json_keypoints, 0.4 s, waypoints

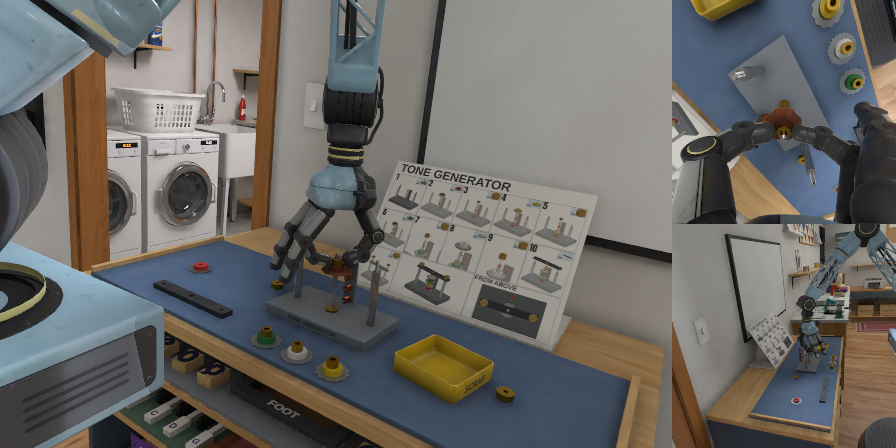R 619 -32 118, 1 -1 -100, -80 60 -1, 20, tips 0 -23 158, 30 99 174, 0 20 160, -30 99 174. Camera -99 -438 411, 84 48 -26, 52 -85 9
{"arm": {"points": [618.0, -30.3, 237.6, 634.8, -43.4, 117.9, 603.0, -19.6, 117.4], "thumb": [0.0, -23.1, 158.2], "index": [30.3, 99.1, 174.2], "middle": [0.0, 20.0, 160.1], "ring": [-30.3, 99.5, 173.8]}}

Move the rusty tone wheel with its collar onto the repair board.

{"arm": {"points": [612.7, -25.7, 300.0, 622.9, -34.3, 180.1, 603.0, -19.3, 179.9], "thumb": [0.0, -17.9, 155.7], "index": [30.3, 95.6, 176.0], "middle": [0.0, 11.6, 156.4], "ring": [-30.3, 94.4, 176.4]}}
